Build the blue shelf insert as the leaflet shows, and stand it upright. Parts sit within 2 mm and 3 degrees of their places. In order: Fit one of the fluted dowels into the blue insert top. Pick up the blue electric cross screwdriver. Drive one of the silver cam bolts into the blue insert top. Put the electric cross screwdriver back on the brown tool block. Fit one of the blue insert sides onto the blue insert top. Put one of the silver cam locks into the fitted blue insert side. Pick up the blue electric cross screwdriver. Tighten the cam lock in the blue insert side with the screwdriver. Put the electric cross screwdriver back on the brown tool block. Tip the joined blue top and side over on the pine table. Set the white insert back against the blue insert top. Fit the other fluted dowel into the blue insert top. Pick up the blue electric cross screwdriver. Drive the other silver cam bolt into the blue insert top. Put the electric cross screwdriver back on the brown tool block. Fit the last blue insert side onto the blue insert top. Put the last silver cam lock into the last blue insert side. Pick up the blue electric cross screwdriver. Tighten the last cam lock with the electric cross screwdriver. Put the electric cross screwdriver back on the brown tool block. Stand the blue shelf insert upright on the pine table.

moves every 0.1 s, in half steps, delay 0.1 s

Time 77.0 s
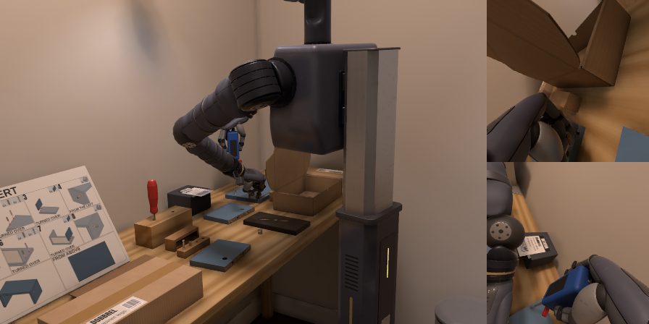C513 R491589695499600495400499493035t516520624i525571625m506571626r490543556l478541551e594535693 L513633678508591540407521470000t521456580i518454624m506456574r490459566l478461560e461554590

R501502502500522500500 Li502509496
R501502502500528500500
R501502502500526500500 Li500509496
R500502500500516500500
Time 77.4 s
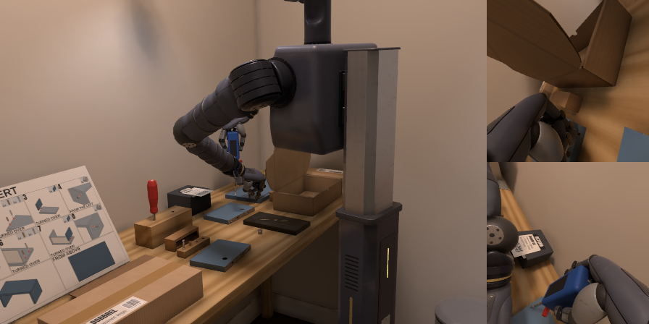C513 R492589695499600496400499506035t516520624i525571625m506571626r490543556l478541551e595534693 L513632678508591540407521470000t521456580i520459622m506456574r490459566l478461560e462554591

hold
hold
hold
R497502499 Li499505497
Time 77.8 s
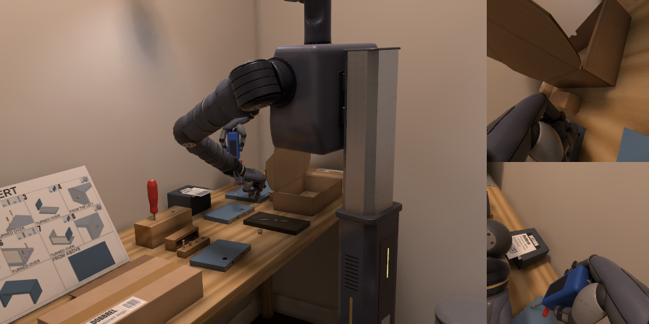C513 R492589695499600496401499513035t516520624i525571625m506571626r490543556l478541551e596534693 L513632678508591540407521470000t521456580i520460622m506456574r490459566l478461560e462554591

Li499504498
hold
Li498501499
Li500502499
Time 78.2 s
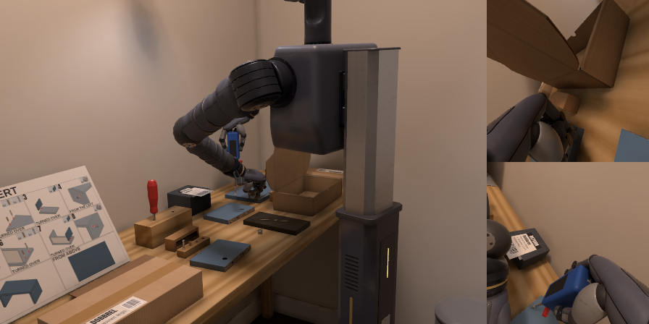C513 R492589694499600496401499513035t516520624i525571625m506571626r490543556l478541551e596534693 L513633677508592539407521470000t521456580i519461621m506456574r490459566l478461560e461554590

Li500502499
R498502501 Li499500500
L496508500i498498501
L495502499
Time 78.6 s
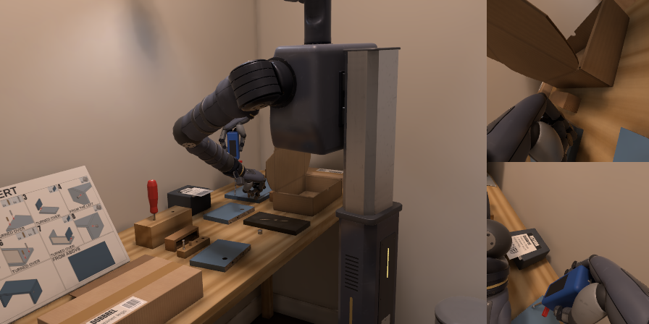C513 R492589694499600496401499513035t516520624i525571625m506571626r490543556l478541551e596534693 L513633677508592539407521470000t521456580i519462621m506456574r490459566l478461560e461554590

L494496497i499499500
L496490498i498499500
Rt503541484i496478492m500480491 L496486498i498497501
L498490497i499496502
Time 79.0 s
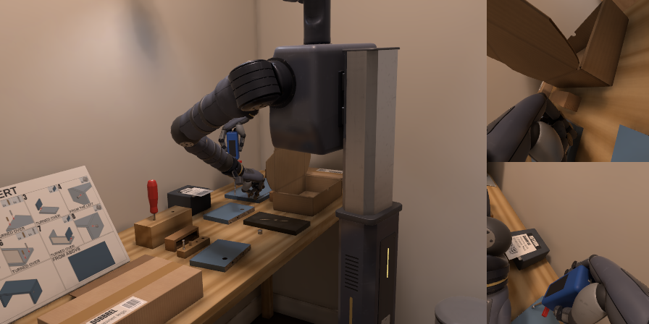C513 R491589694499600496401500513035t516520624i525571625m506571626r490543556l478541551e596534693 L512632677507592539407521470000t521456580i518459622m506456574r490459566l478461560e460552590

Li499495502
hold
Li500498501
hold
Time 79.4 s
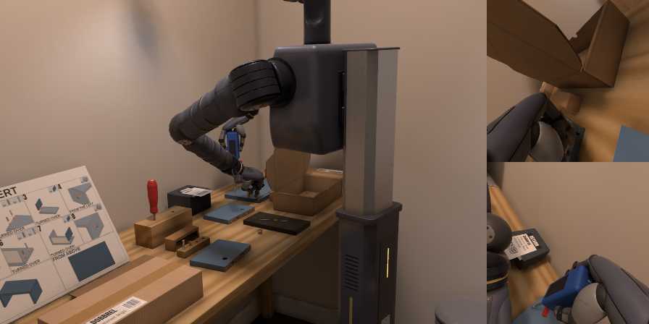C513 R491589694499600496401500513035t516520624i523571625m506571625r490543556l478541551e596534693 L512631677507592539407521470000t521456580i517453624m506456574r490459566l478461560e459551590

R499502503
R498502504
R498502504
R498502504
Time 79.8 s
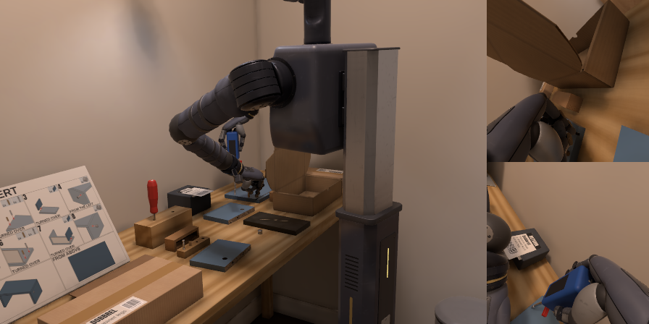C513 R491589695499600496401500513035t516520624i523571625m506570625r490543556l478541551e595534693 L512631677507592539407521470000t521456580i518452625m506456574r490459566l478461560e459551590

hold
hold
hold
hold
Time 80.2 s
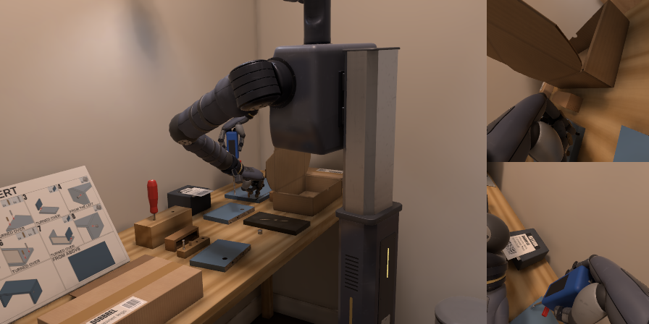C513 R491589695499600496401499513035t516520624i523571625m507571625r490543556l478541551e595534693 L512631677507592539407521470000t521456580i518452625m506456574r490459566l478461560e459551590

hold
hold
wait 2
R500504500
R500506500
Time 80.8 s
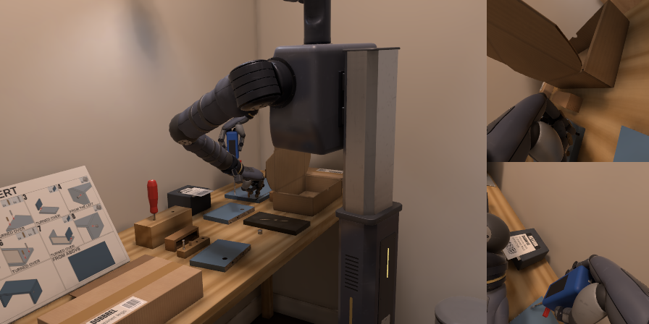C513 R491589695499600496401499513035t515520624i523570625m507571625r490543556l478541551e595534693 L512631677507592539407521470000t521456580i518452625m506456574r490459566l478461560e459551590

hold
hold
R501508502
hold
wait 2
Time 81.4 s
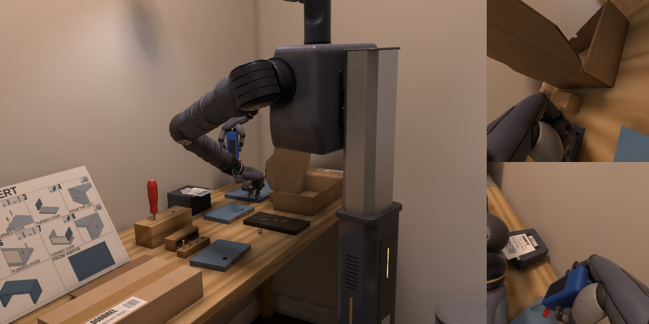C513 R491589695499600496401499513035t515520624i523570625m507571625r490543556l478541551e595534693 L512631677507592539407521470000t521456580i518452625m506456574r490459566l478461560e459551590

R500510500i498479494m499480492
R500512500
hold
R503514501
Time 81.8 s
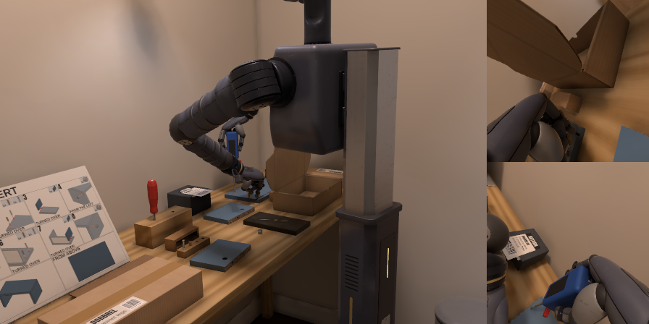C513 R491589695499600496401499513035t514520624i523570625m507571625r490543556l478541551e595534693 L512631677507592539407521470000t521456580i518452625m506456574r490459566l478461560e459551590

hold
hold
R501514502
hold
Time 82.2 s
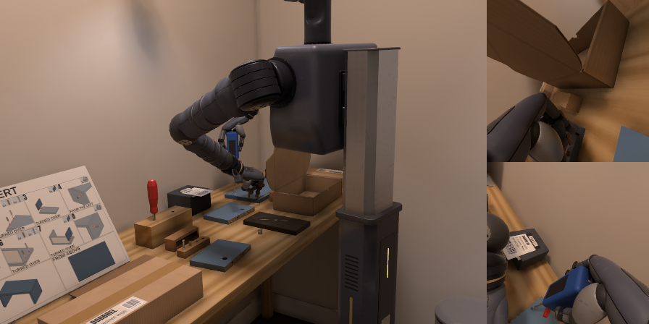C513 R491589695499600496401499513035t514520624i523570625m507571625r490543556l478541551e595534693 L512631676507592539407521470000t521456580i518452625m506456574r490459566l478461560e459551590

hold
hold
hold
hold
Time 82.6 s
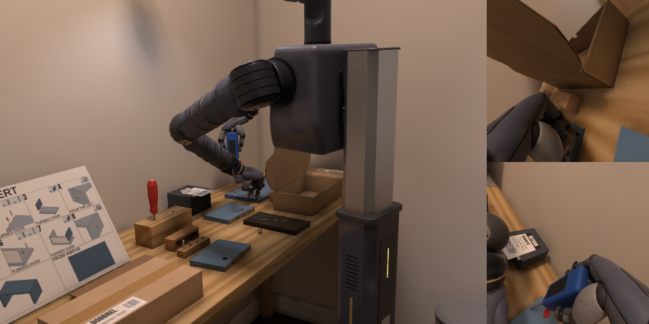C513 R491589695499600496401499513035t514520624i523570625m507571625r490543556l478541551e595534693 L512631676507592539407521470000t521456580i518452625m506456574r490459566l478461560e459551590

hold
Rt506541484
hold
hold
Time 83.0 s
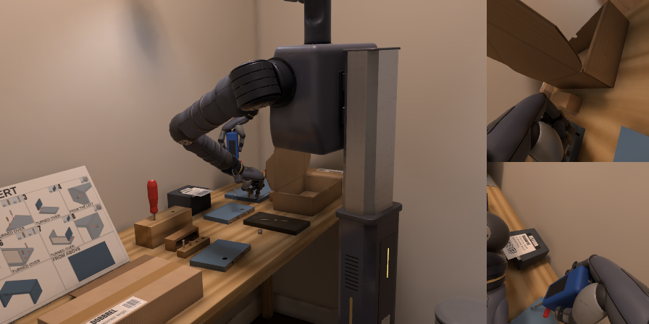C513 R491589695499600496401499513035t514520624i523570625m507571625r490543556l478541551e595535693 L512631676507592539407521470000t521456580i518452625m506456574r490459566l478461560e459551590

hold
hold
hold
hold
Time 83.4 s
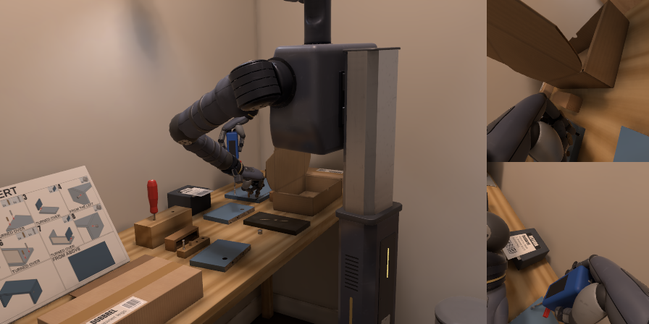C513 R491589695499600496401499513035t514520624i523570625m507571625r490543556l478541551e595535693 L512631676507592539407521470000t521456580i518452625m506456574r490459566l478461560e459551590

hold
Rt507542484
hold
hold
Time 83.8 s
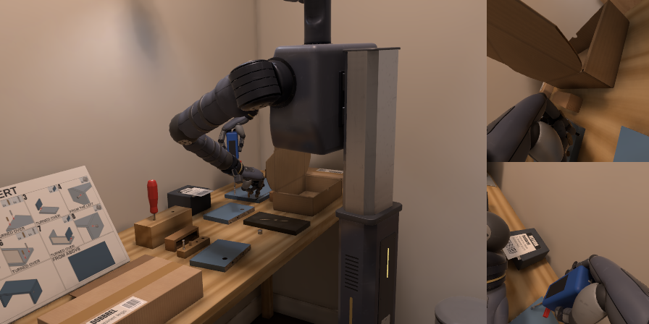C513 R491589695499600496401499513035t514520624i523570625m507571625r490543556l478541551e595535693 L512631677507592539407521470000t521456580i518452625m506456574r490459566l478461560e459551590

hold
hold
hold
hold
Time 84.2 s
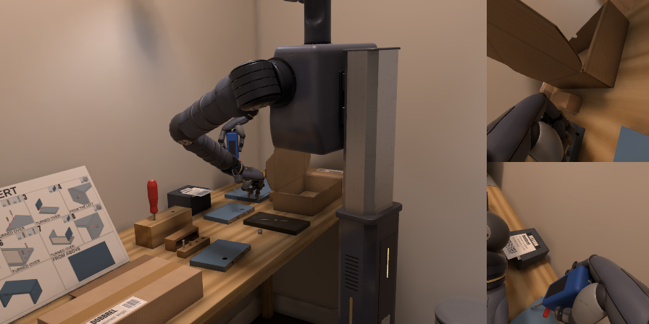C513 R491589695499600496401499513035t514520624i523570625m507571625r490543556l478541551e595535693 L512631677507592539407521470000t521456580i518452625m506456574r490459566l478461560e459551590

hold
hold
hold
hold
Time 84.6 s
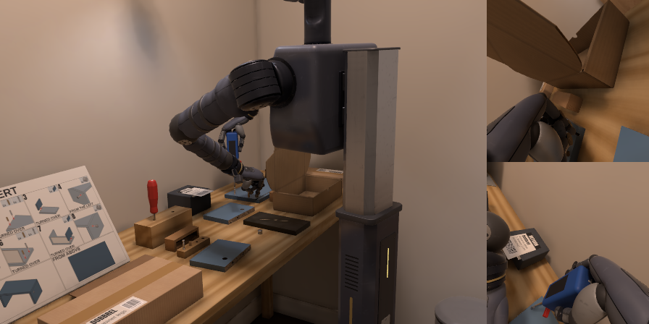C513 R491589695499600496401499513035t514520624i523570625m507571625r490543556l478541551e595535693 L512631677507592539407521470000t521456580i518452625m506456574r490459566l478461560e459551590

hold
hold
Rt508542484
hold
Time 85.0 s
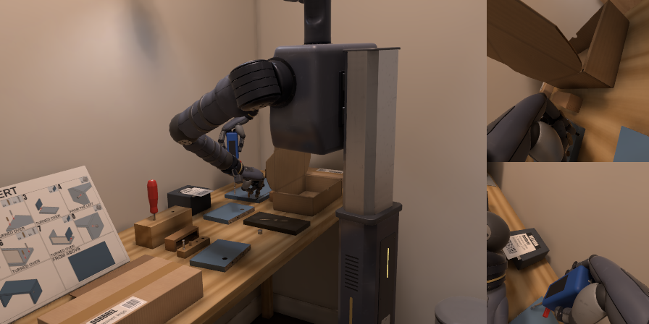C513 R491589695499600496401499513035t514520624i523570625m507571625r490543556l478541551e595535693 L512631677507592539407521470000t521456580i518452625m506456574r490459566l478461560e459551590

hold
hold
hold
hold
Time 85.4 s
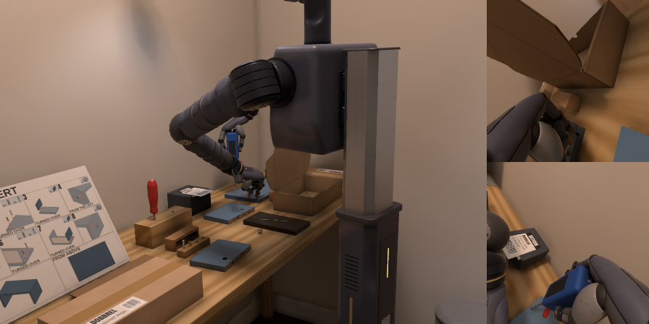C513 R491589695499600496401499513035t515520624i523570625m507571625r490543556l478541551e595535693 L512631677507592539407521470000t521456580i518452625m506456574r490459566l478461560e459551590

hold
hold
hold
hold
